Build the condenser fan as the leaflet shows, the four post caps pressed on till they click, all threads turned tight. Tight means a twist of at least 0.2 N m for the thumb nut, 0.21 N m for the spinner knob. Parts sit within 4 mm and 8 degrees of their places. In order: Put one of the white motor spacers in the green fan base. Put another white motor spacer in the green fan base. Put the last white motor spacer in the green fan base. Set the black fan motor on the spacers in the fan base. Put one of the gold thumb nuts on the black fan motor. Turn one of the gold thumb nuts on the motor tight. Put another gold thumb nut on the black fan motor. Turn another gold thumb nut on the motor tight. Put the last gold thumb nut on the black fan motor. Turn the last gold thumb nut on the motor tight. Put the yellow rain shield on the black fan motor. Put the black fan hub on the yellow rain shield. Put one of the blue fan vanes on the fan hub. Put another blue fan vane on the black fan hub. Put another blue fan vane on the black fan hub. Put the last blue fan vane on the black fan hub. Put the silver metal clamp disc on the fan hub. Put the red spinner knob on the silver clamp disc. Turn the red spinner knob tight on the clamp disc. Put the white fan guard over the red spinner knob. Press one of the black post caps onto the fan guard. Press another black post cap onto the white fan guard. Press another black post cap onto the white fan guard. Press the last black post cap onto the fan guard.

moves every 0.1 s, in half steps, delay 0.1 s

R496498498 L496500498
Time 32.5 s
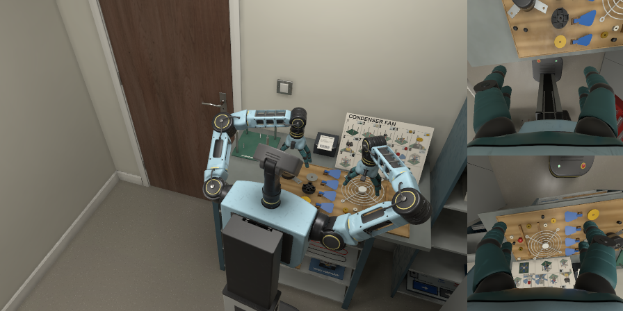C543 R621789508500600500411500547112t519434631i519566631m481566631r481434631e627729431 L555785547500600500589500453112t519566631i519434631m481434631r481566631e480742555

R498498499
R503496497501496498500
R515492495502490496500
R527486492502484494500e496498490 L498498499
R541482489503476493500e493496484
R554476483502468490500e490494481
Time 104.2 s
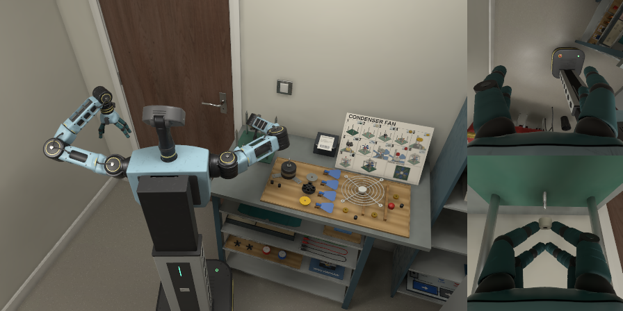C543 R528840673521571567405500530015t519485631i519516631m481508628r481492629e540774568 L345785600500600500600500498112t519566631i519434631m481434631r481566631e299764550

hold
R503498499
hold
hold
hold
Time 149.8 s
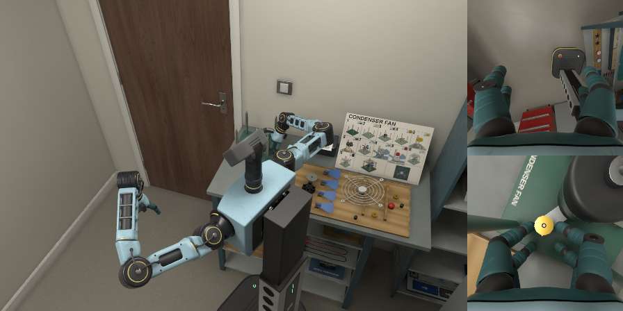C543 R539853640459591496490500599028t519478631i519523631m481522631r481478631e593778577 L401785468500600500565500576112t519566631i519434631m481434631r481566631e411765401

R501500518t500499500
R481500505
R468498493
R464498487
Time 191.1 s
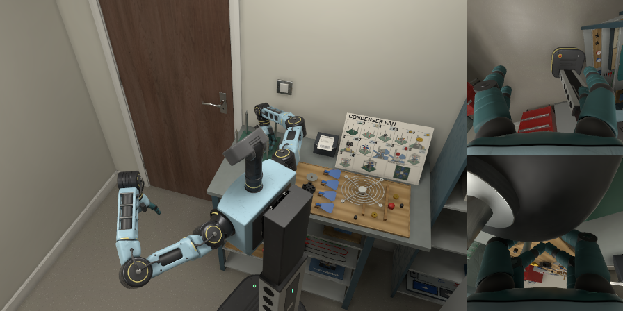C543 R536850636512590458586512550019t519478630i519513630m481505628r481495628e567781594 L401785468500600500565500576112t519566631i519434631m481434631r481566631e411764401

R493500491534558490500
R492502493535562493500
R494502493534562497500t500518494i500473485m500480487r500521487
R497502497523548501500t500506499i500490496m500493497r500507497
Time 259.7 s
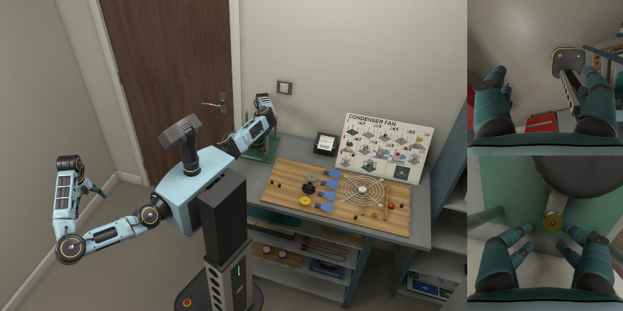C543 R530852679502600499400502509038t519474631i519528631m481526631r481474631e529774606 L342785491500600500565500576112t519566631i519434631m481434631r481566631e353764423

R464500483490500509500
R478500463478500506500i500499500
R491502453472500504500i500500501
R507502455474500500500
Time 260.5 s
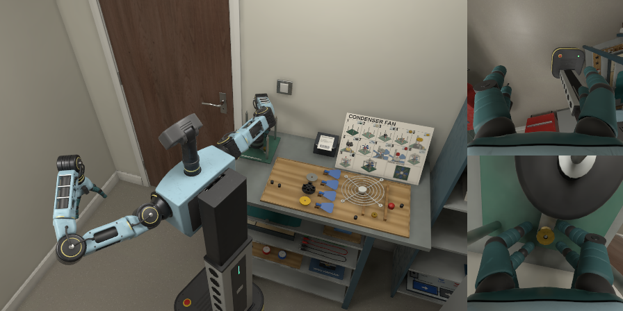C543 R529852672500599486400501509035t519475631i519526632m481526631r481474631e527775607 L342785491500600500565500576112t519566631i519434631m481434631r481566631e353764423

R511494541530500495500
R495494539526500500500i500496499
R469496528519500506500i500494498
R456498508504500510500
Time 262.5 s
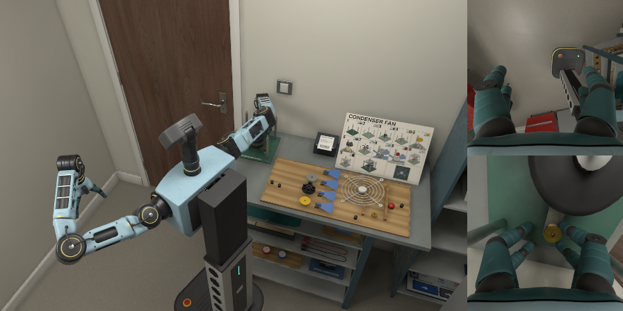C543 R530852674501600490400502509039t519475631i519530632m481526631r481474631e528774607 L342784491500600500565500576112t519566631i519434631m481434631r481566631e353764423

R482496534523500503500i500494499
R458498519511500509500i500494498
R457498493496500509500i500498499
R470500473484500507500
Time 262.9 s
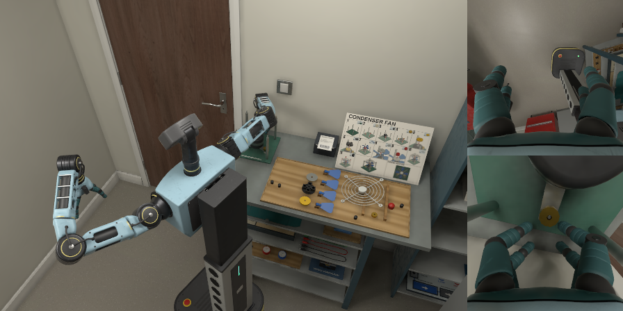C543 R527852680499600501400499510036t519474631i519526631m481526631r481474631e528774606 L343784491500600500565500576112t519566631i519434631m481434631r481566631e353764423

R485502457474500505500i500501500
R495504453472500504500
R518502460479500498500
R542500476489500491500t500504500
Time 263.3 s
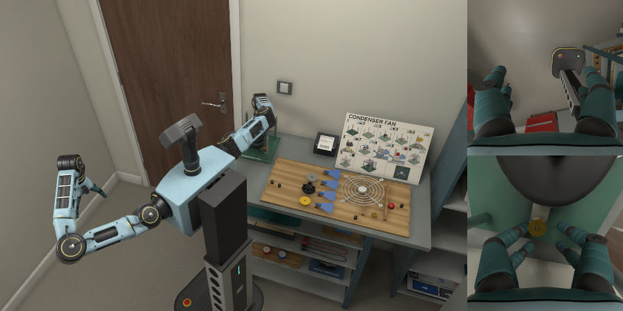C543 R525853674497599488400498510039t518471631i519526630m481526631r481474631e527775607 L343784491500600500565500576112t519566631i519434631m481434631r481566631e353764423

R545496501504500491500
R530496523516500493500t500501500
R515494538526498495500
R506494543529500497500i500497500
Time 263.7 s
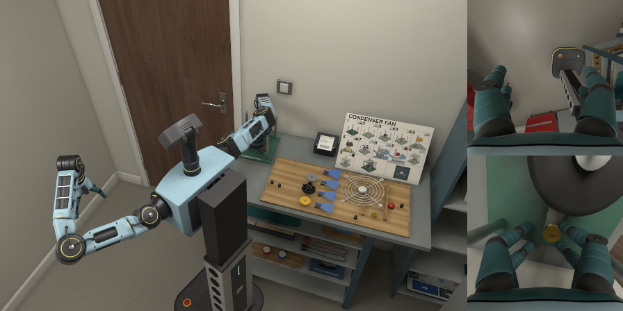C543 R530852674501599490400502510039t518474631i519530631m481526631r481474631e528774607 L342785491500600500565500576112t519566631i519434631m481434631r481566631e353764423

R482496534523500503500
R460496518511500509500i500494500
R457498493496500509500i500498500
R470500473484500507500
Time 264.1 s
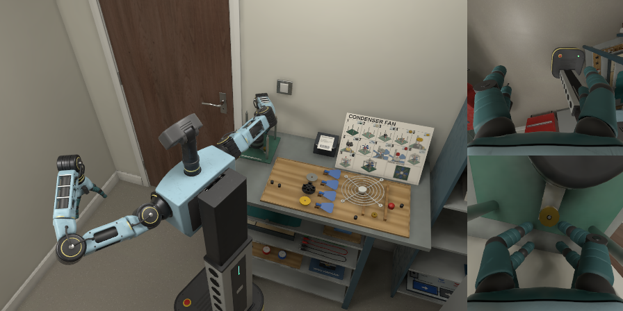C543 R527852680499600501400499510035t518474631i519526631m481526631r481474631e528774606 L343784491500600500565500576112t519566631i519434631m481434631r481566631e353764423

R484502459474500505500
R495502453472500504500
R518502460479500498500
R542500476489500491500
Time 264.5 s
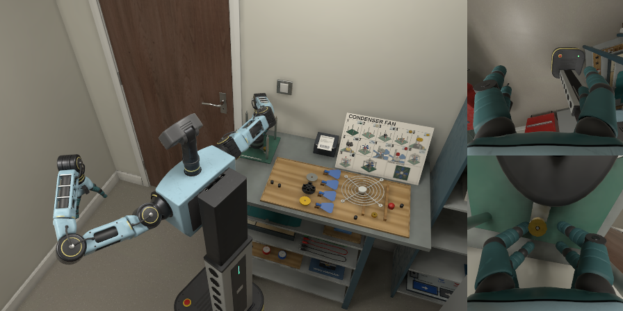C543 R525853674497599488400498510038t518471631i519525631m481526631r481474631e527775607 L343784491500600500565500576112t519566631i519434631m481434631r481566631e353764423

R543496500504500491500
R530494523516500493500
R515494538526500495500e510498491 Le500498500
R506494543529500497500
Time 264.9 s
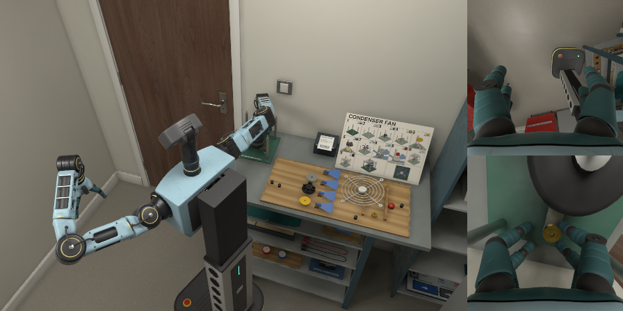C543 R530852674501599490400502509039t519474631i519529632m481526631r481474631e528774607 L342785491500600500565500576112t519566631i519434631m481434631r481566631e353763423

R482496534523500503500
R460498518511500509500i500494499
R457498493496500509500i500498500
R470500473484500507500
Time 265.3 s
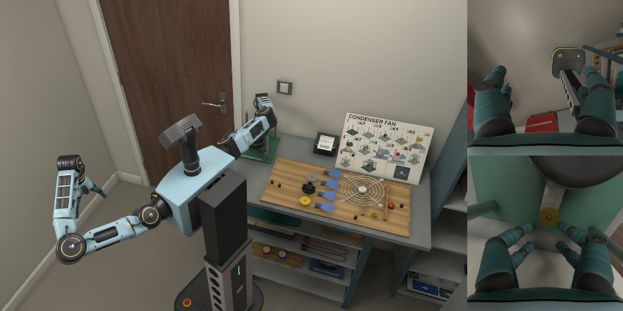C543 R527852680499600501400499510035t519474631i519526631m481526631r481474631e528774606 L343784491500600500565500576112t519566631i519434631m481434631r481566631e353763423

R485502457474500505500i500501500
R497504454472500504500
R520502461479500498500
R542498476489500491500
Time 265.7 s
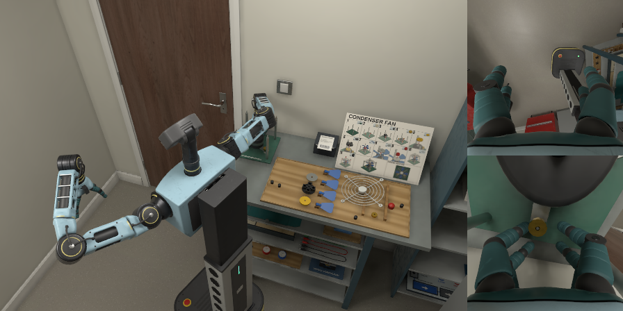C543 R525853674497599488400498510038t518472631i519526631m481526631r481474631e527775607 L343784491500600500565500576112t519566631i519434631m481434631r481566631e353763423

R543496500504500491500
R530494523516500493500
R515494538526500495500
R506494543529500497500i500497500
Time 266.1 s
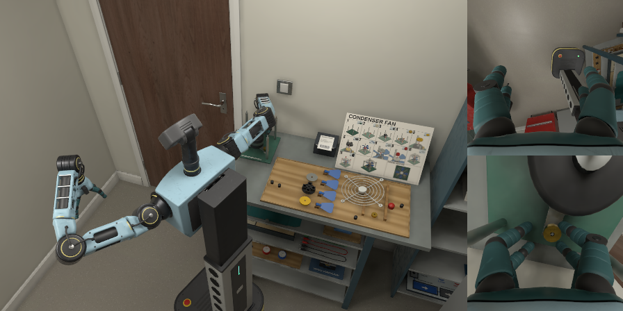C543 R530852674501599490400502510040t519474631i519530632m481526631r481474631e528775607 L342785491500600500565500576112t519566631i519434631m481434631r481566631e353763423

R481496536523500503500i500494499
R458498518512500507500i500494499
R455498493496500509500i500498500
R470500473484500507500
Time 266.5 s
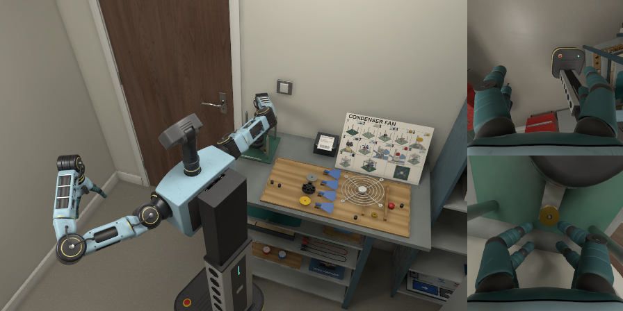C543 R527852680500600501400500510035t519474631i519526631m481526631r481474631e528774606 L343784491500600500565500576112t519566631i519434631m481434631r481566631e353763423

R485502457476500505500
R497504454472500504500
R520502461477500497500
R542498476488500493500
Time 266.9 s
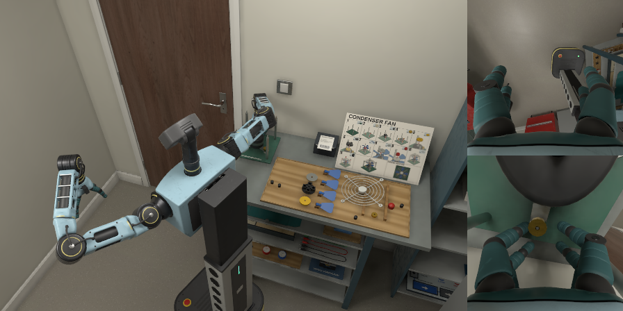C543 R525853674497599488400498510038t518471631i519526631m481526631r481474631e527775607 L343784491500600500565500576112t519566631i519434631m481434631r481566631e353763423

R542496502504500491500
R530496523517500494500
R515494537526500495500
R507494542529500497500
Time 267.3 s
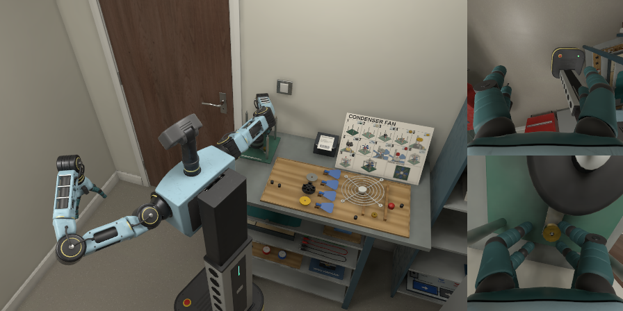C543 R530852674501600490400502510039t519474631i519530632m481526631r481474631e528775607 L342785491500600500565500576112t519566631i519434631m481434631r481566631e353763423

R484496534523500503500i500495499
R459498520512500507500i500494499
R455498494496500509500i500498499
R470500473484500507500
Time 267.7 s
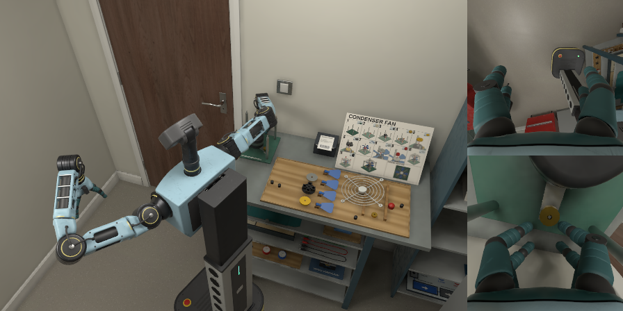C543 R527852680499600501400499510035t519474631i519526631m481526631r481474631e528774606 L343784491500600500565500576112t519566631i519434631m481434631r481566631e353763423

R485502457474500505500
R495502455472500504500i500501500
R507500477487500499500
R520496504506500496500
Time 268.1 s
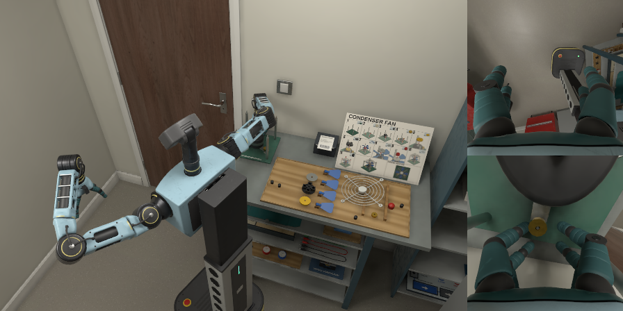C543 R525853674497599488401498510038t518471631i519526631m481526631r481474631e527775607 L343784491500600500565500576112t519566631i519434631m481434631r481566631e353763423

R523494514511500494500t500503500
R515496511
Rt500501500
Rt500499500
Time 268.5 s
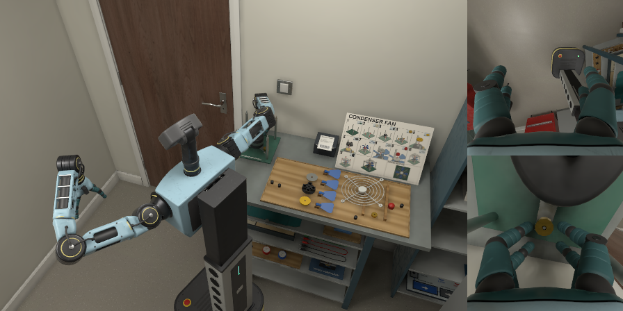C543 R527852676499600492400500510035t518475631i519526631m481526631r481474631e528775607 L342785491500600500565500576112t519566631i519434631m481434631r481566631e353763423

hold
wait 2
R500498496502496501500t500503499i500497499m500496499r500503499
R499498497502494501500t500506498i500492498m500491497r500509498
R499498497500490500500t500502500i500497500m500496500r500503500
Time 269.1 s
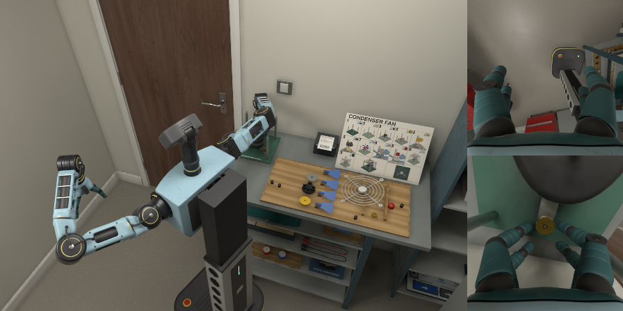C543 R527852676500600493400500509034t518475631i519525630m481525631r481475630e528774607 L342784491500600500565500576112t519566631i519434631m481434631r481566631e353763423

R499498497500490500500t500505499i500491498m500491498r500509498
R499500497500490500500t500501500i500498500m500498500r500502500
R500500496500490500500t500508498i500489497m500489497r500511497
Rt500514495i500479492m500480492r500520492
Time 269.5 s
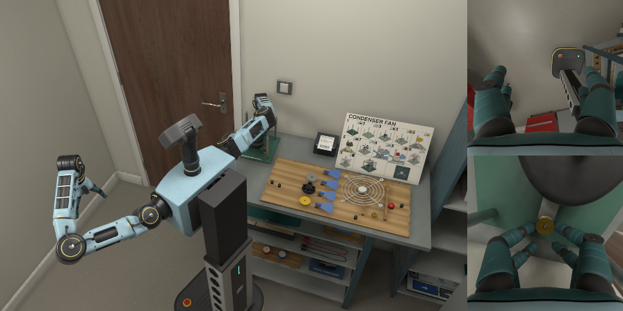C543 R527852676500600493400500503024t518480630i519520630m481518629r481482629e528775607 L342785491500600500565500576112t519566631i519434631m481434631r481566631e353763423

R502498496t500521491i500468483m500470483r500530484
Rt500520491i500468483m500475486
R502498496500504500500t500522490i500466481m500480488r500520488
R505498498500520500500r500520489
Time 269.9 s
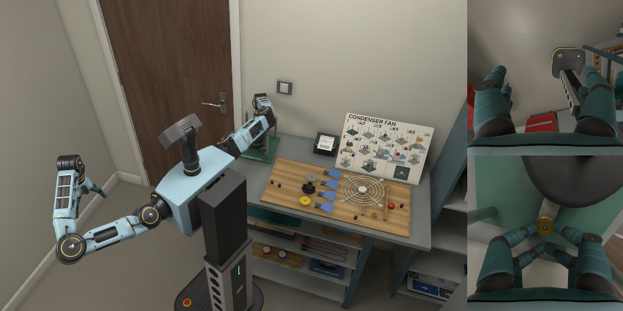C543 R527853676500600493400500501019t518483629i519518629m481505625r481494625e528774607 L342784491500600500565500576112t519566631i519434631m481434631r481566631e353763423

R508498497500538500500
R510498496500552500500t500521491
R510498496500558500500
R511498494501560498500
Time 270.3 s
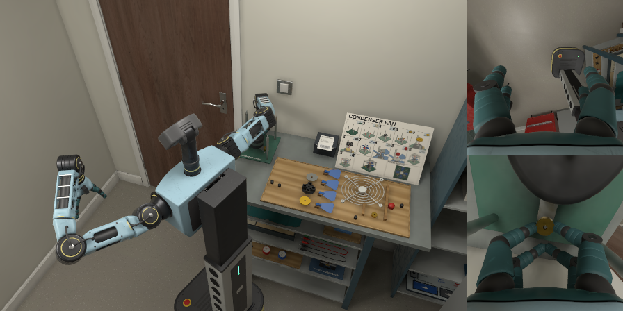C543 R528853676498600493402500522019t518483629i519518629m481505626r481495626e528774607 L342784491500600500565500576112t519566631i519434631m481434631r481566631e353763423

R509496493501560498500
R509498493501560498500
R507498492500558500500t500516493i500473487m500484491r500515491e512498492
R507498494500542500500t500506498i500490497m500495497r500505497e509502493
